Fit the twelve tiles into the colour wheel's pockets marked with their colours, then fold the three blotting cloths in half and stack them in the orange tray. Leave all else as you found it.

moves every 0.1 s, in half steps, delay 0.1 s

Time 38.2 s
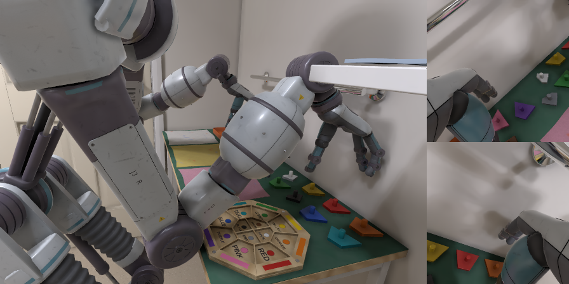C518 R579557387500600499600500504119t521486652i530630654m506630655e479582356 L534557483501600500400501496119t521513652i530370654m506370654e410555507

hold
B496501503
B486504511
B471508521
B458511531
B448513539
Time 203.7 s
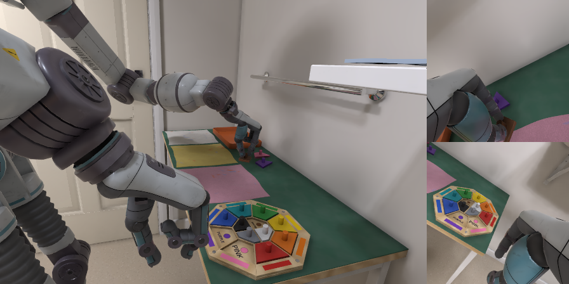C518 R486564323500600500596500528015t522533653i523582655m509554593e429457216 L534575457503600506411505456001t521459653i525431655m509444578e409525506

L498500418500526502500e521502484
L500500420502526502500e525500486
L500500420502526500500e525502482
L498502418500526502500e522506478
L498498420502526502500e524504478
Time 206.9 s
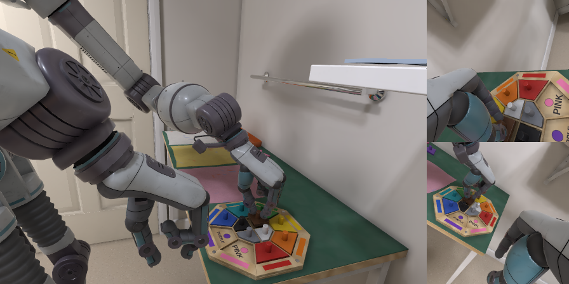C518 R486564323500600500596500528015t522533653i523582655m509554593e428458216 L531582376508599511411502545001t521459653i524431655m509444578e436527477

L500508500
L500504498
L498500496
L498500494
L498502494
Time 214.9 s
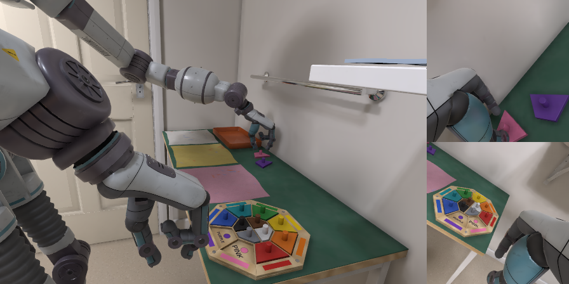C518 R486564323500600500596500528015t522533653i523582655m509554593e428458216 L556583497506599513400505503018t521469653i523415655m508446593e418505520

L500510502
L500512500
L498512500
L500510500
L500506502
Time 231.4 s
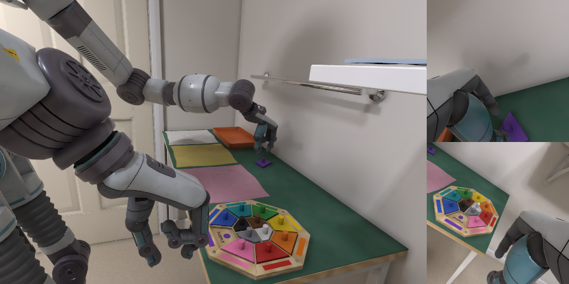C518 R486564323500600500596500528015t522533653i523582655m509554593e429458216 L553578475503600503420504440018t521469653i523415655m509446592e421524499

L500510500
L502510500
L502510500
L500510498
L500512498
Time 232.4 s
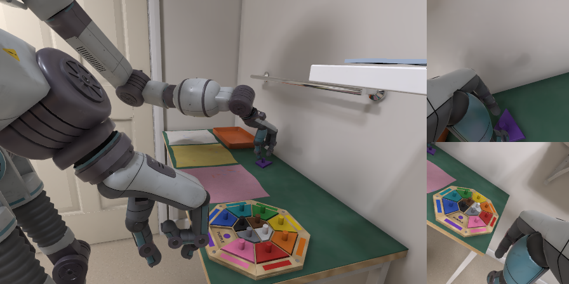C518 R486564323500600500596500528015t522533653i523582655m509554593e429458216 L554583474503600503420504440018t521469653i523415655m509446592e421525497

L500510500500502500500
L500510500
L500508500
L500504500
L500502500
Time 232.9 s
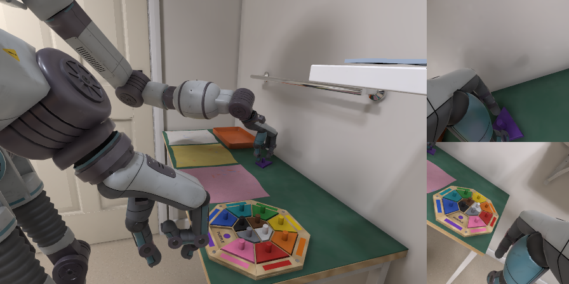C518 R486564323500600500596500528015t522533653i523582655m509554593e429458216 L554585475503600503419504441018t521469653i523415655m509446592e420526497

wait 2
Lt500496500i500503500
Lt500495500i500505500
Lt500495500
Lt500496500i501505500
Lt500496500i501505500
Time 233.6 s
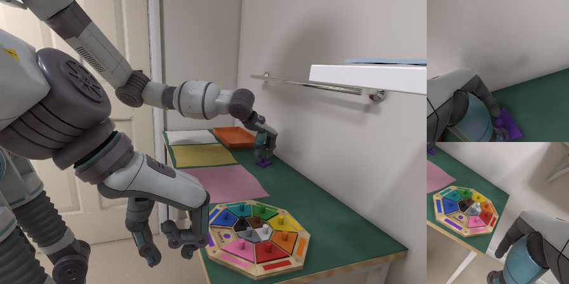C518 R486564323500600500596500528015t522533653i523582655m509554593e429458216 L554586475503600503419504441011t522464653i523419655m509446592e420526496

Li501505500
Lt499496500i500505500
Lt499496500i500505500
Lt500496500i500505500
Lt500496500i500505500
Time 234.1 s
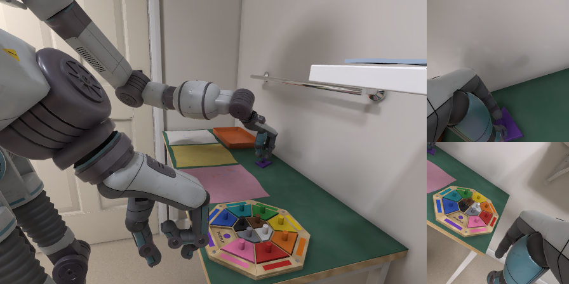C518 R486564323500600500596500528015t522533653i523582655m509554593e429458216 L554586475503600503419504441002t521459653i524426655m509446592e420526496

Lt501498499i501503499
Lt501493498i501507497m500500497
Lt501489496i502511495m500501496
Li502510496
Lt501489497m500500496
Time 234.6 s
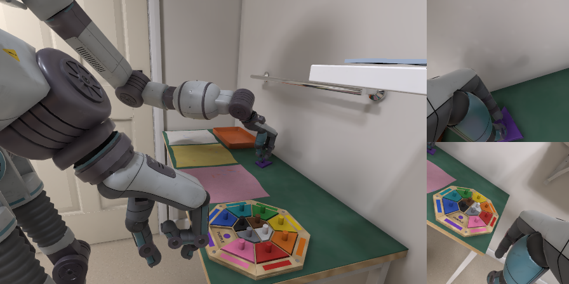C518 R486564323500600500596500528015t522533653i523582655m509554593e429458216 L554586475503600503419504441000t521457653i524429654m509446590e420526496

Lt502489497i502510497m500500496
Li501510497m500500496
Lm500500496
hold
Lm500500496
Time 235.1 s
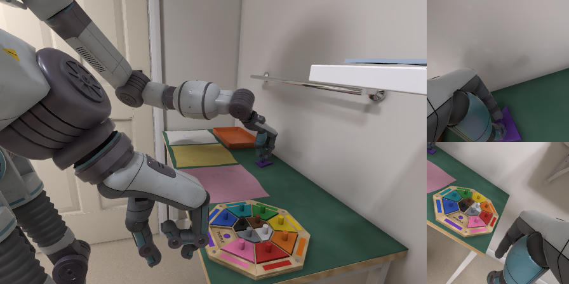C518 R486564323500600500596500528015t522533653i523582655m509554593e429458216 L554586475503600503419504441000t521457653i524429654m509446584e420526496

hold
hold
L500492500m500499498
L500480500
L500460500
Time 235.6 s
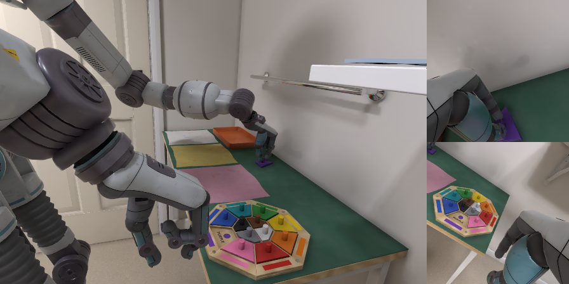C518 R486564323500600500596500528015t522533653i523582655m509554593e429458216 L554585475503600503419504441000t521457653i524429654m509446580e420526497

L498450494498502500500e501484518
L490458473498514500500
L480474451498526500500
L473492438498532502500
L473496434498534502500
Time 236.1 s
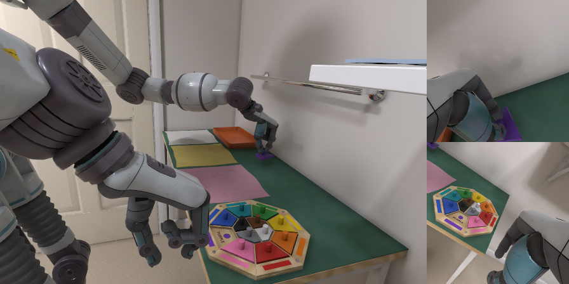C518 R486564323500600500596500528015t522533653i523582655m509554593e428458216 L552576469503600501414503449000t521457653i524429654m509445579e419523500

L475498432496536500500
L473500434496536500500
L473500434496534502500e493492515
L475500434496534502500e497490512
L475498432496534500500e499492510
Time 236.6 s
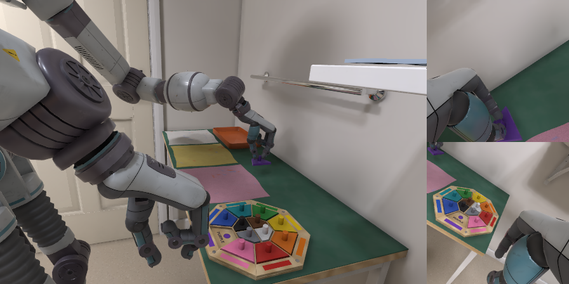C518 R486564323500600500596500528015t522533653i523582655m509554593e428458216 L544575451502600499402502478000t521457653i524429654m509445579e416523503

L473500432496536500500
L473500434496536502500t504489497m500499500
L475498436496534502500
L475498434496534502500
L473500434496534500500
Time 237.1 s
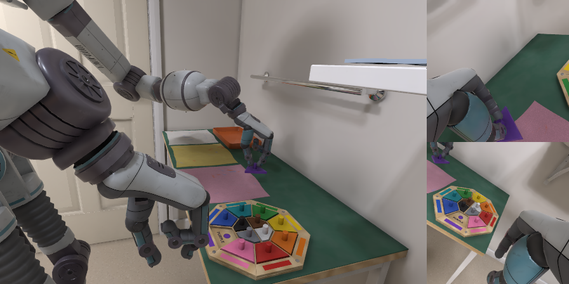C518 R486564323500600500596500528015t522533653i523582655m509554593e428458216 L537575433500600497401501510000t521457653i524429654m509444579e416521505

L475500434496534500500
L475500434496536502500
L475498434496536502500
L475498434496534502500
L475500432496534502500e528490494
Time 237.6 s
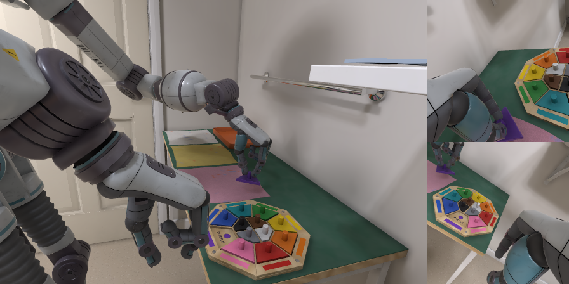C518 R486564323500600500596500528015t522533653i523582655m509554593e428458216 L530575416498600496409500541000t522457653i524429655m509444579e420520504

L473500432496534500500e529488492
L475498434496534500500e529490488
L475498434496536502500
L475498432496536502500
L473498432496534502500
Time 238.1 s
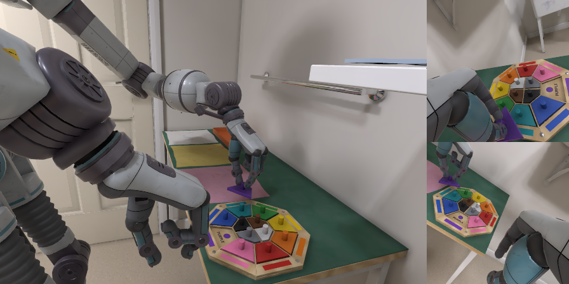C518 R486564323500600500596500528015t522533653i523582655m509554593e428458216 L523575398496600495427500568000t522457653i524429655m509444579e427518501

L475500434498534502500
L475500432498534502500
L475498432496534502500
L473498434496534502500
L475498434496534500500
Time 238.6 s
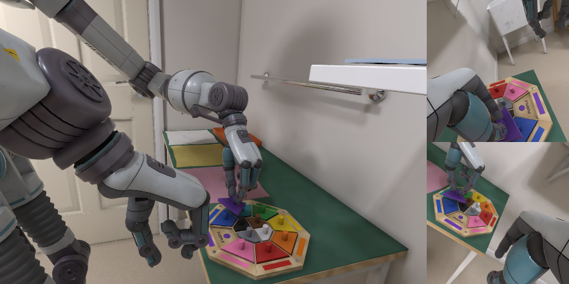C518 R486564323500600500596500528015t522533653i523582655m509554593e428458216 L516575380493600495452501588000t522457653i524429655m509444579e436517493

L473502436498534500500
L478512446498528502500
L485522459498520502500
L493526481
L498522494
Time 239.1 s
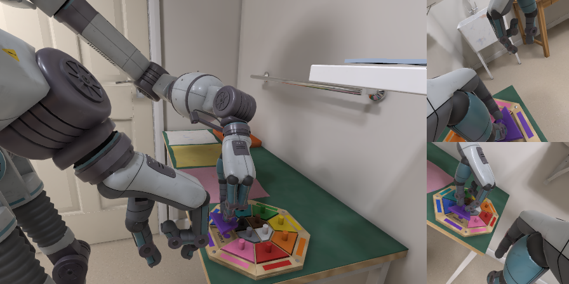C518 R486564322500600500596500528015t522533653i523582655m509554593e428458216 L510577365490599496477502597000t522457653i524429655m509444579e444518483

L500512502500500500500
hold
L500500500t502489497
hold
hold
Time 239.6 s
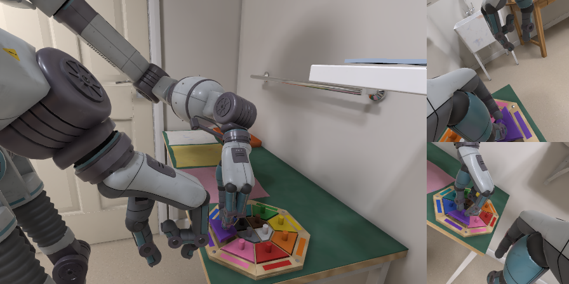C518 R486564323500600500596500528015t522533653i523582655m509554593e428458216 L509580364490599496478502598000t522457653i524429655m509444579e443519482

L500504502498506502500
L500506504498510504500
L502508506496512504500
L502508504496510504500e510494495
L500508502498506502500
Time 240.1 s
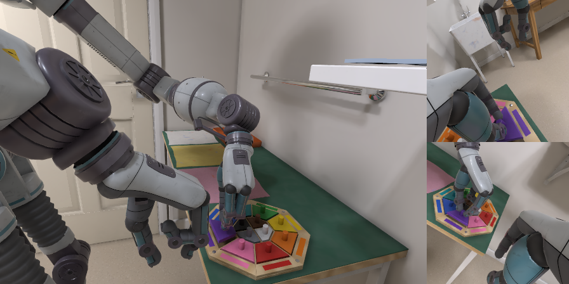C518 R486564323500600500596500528015t522533653i523582655m509554593e428458216 L509581365488599495484503599000t522457653i524429655m509444579e444519481

L500506500
L500508500
L500508500
L502504500
L506502502
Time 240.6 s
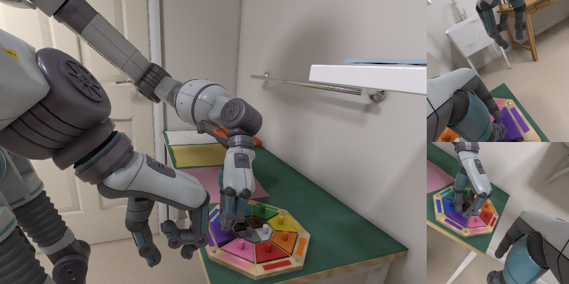C518 R486564323500600500596500528015t522533653i523582655m509554593e428458216 L509584365487599494487504599000t522457653i524429655m509444579e445518480

hold
L504502502
L502502500502500496500
L498502500503500492500
L494504500503500490500
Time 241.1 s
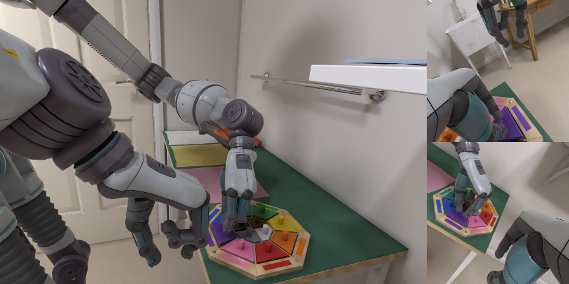C518 R486564323500600500596500528015t522533653i523582655m509554593e428458216 L510584365488599495487504599000t522457653i524429655m509444579e445518480

L494506498503500490500
L494504498503500490500
L496504498503500490500
hold
L498502500500500498500
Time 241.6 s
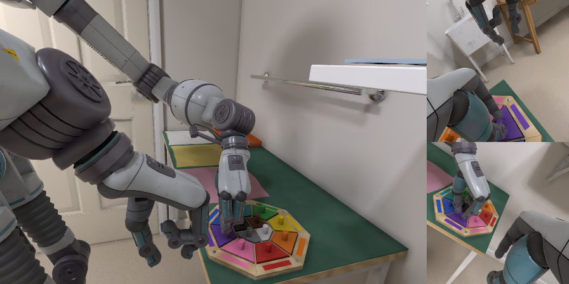C518 R486564323500600500596500528015t522533653i523582655m509554593e428458216 L509585365497600498487502599000t522457653i524429655m509444579e443519482

hold
hold
hold
L500502500
L500504500
hold
hold
L500500500
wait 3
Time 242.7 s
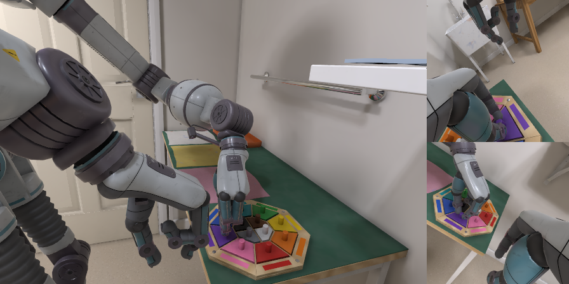C518 R486564323500600500596500528015t522533653i523582655m509554593e428458216 L509585365498600498487502599001t521457653i524428655m509444579e443519482

Lt500494498i501507498
Lt500499500i500501500
Lt500501500i500499500
hold
Lt500501500i500499500
Li500499500
Lt500504500i499496500
Lt501508500i499491500m500499504
Lt500507500m500502508
Lm500501505
Lm500501508
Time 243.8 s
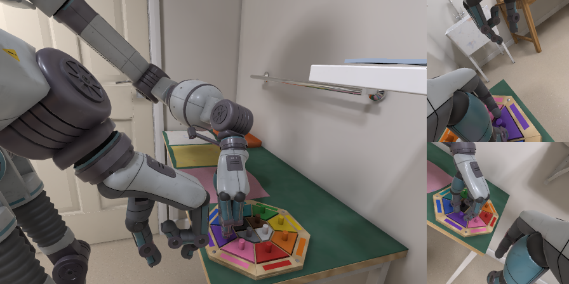C518 R486564323500600500596500528015t522533653i523582655m509554593e428458216 L509585365498600498487502599013t522465653i523419655m509444583e443519482

Lm500500507
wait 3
Lm499500501
hold
L500498500m500500501
hold
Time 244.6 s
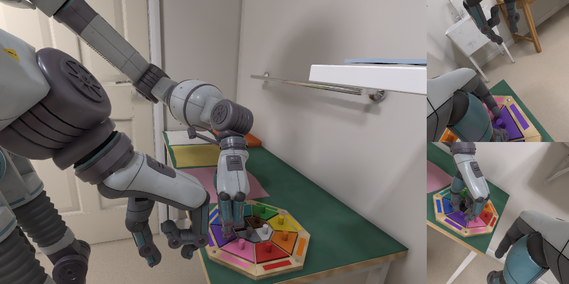C518 R486564323500600500596500528015t522533653i523582655m509554593e428458216 L509585365498600498487502599014t521466653i523417655m508446593e443519482

hold
hold
L500494500
L500482500
L500460502
L500442504
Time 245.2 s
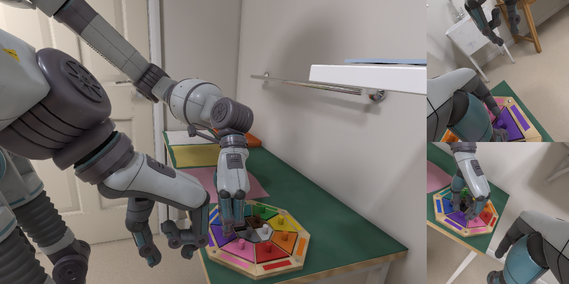C518 R486564323500600500596500528015t522533653i523582655m509554593e429458216 L509583365498600498487502599014t521466653i523417655m509446593e443518483

L499434508
L497438510
L497454510
L498470506
hold
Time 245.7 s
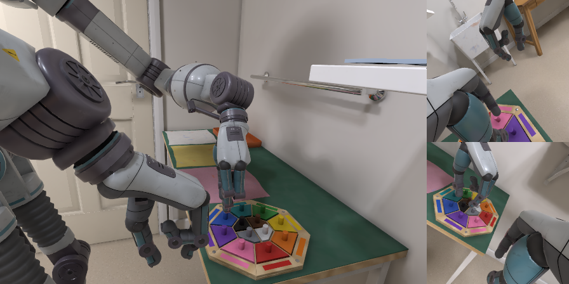C518 R486564323500600500596500528015t522533653i523582655m509554593e428458216 L509568367498600498487502599014t521466653i523417655m509446593e445513487

L500496500
L500500500
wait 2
Lt500505501i500493501m499500504
Lt500519503i500478503m498495525
Lt500533502i501468501m497469551
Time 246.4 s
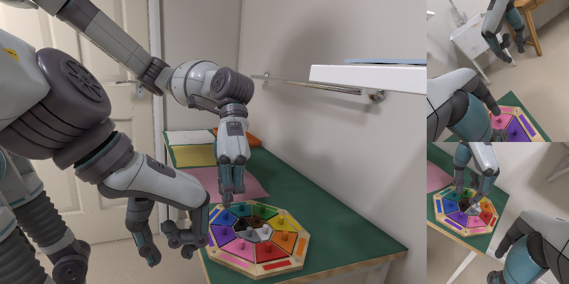C518 R486564323500600500596500528015t522533653i523582655m509554593e428458216 L508567367498600498487502599016t521467653i523416655m509446594e445513488

Lt501537499i502465498m498442553
Lt501527497i502474496m499432534
Lt500517496i506485497
Lm500477501
hold
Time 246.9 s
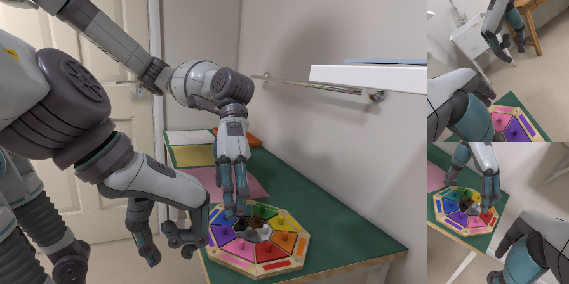C518 R486564323500600500596500528015t522533653i523582655m509554593e428458216 L508567367498600498487502599115t522510653i526372654m506377655e445513488

Lm500497499
hold
L500498502
L502494502500496500500
L502490502500492500500e486514499
L502488504498490498500e478526496
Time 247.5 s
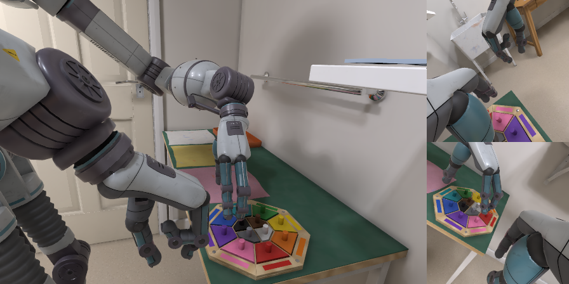C518 R486564323500600500596500528015t522533653i523582655m509554593e428458216 L509566367498600498486502599119t521514652i530370654m506370654e445513488

L502486506498486498500e472532496
L507482512500482500500e467534494
L509480517498478500500e459536493
L510480525498474500500e453540494
L511480535500468500500e447544492
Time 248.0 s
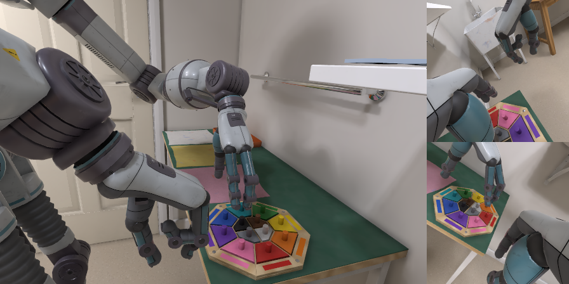C518 R486564323500600500596500528015t522533653i523582655m509554593e429458216 L510562370499600496471504596119t521514652i530370654m506370654e437521487

L513480545500464500500e441546490
L516478557500460498500e437546491
L515482571500456500500e431546491
L512488583502452502500e427546490
L509488596502450502500e425540490
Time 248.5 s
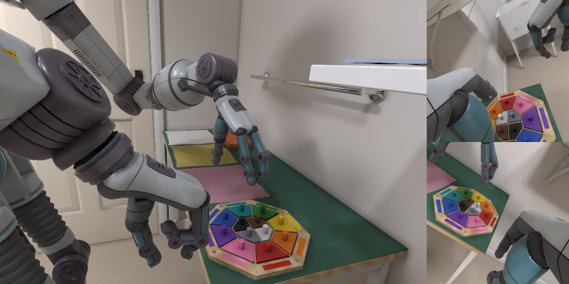C518 R486564322500600500596500528015t522533653i523582655m509554593e429458216 L514556383500600493441505580119t521514652i530370654m506370654e421533485

L504492606502448502500e421538490
L499496616504446502500e421536490
L491500621504444504500e421532490
L485502623504444504500e423528490
L479502626506444502500e425522490
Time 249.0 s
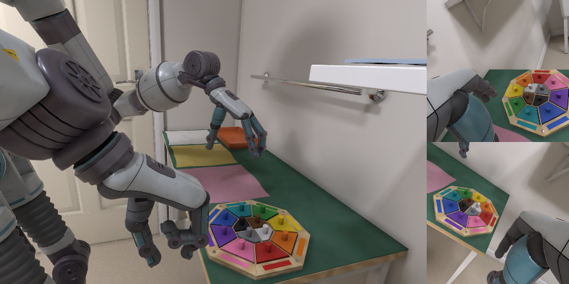C518 R486564323500600500596500528015t522533653i523582655m509554593e429457216 L514554411500600494410503543119t521514652i530370654m506370654e400543482

L471502623506446504500e429520489
L467502615506450504500e435516491
L464502605506456502500e441512492
L463502595506460502500e447508492
L464500583506464502500e455506493
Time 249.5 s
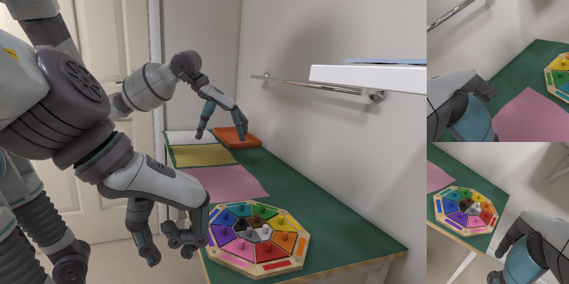C518 R486564323500600500596500528015t522533653i523582655m509554593e429457216 L507554443501600496400500497119t521514652i530370654m506370654e382548479

L469500569506472502500e465504495
L476502552506478502500
L484500533504486502500
L491500517504492502500
hold
